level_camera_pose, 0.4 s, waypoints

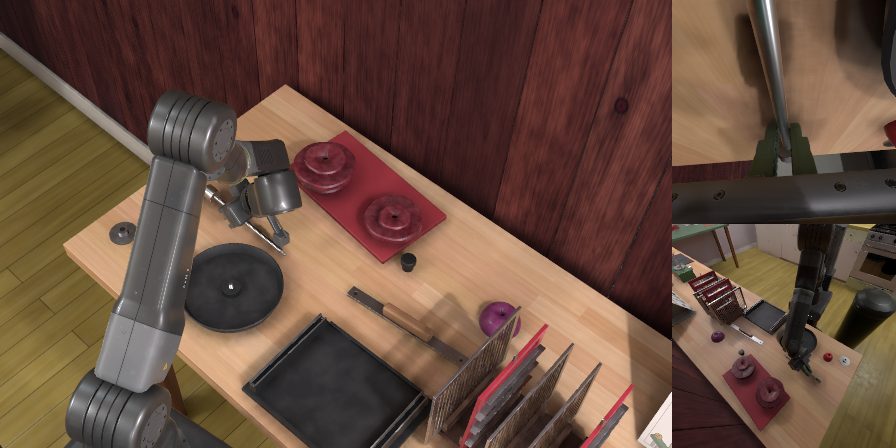R -211 1402 1130, -49 74 46, -69 0 -73, 11. Base. Camera 1420, 0 79 61, 100 0 0
R447851533451574546431500427011 B500500500

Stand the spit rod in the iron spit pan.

R447847533451574546432500427000
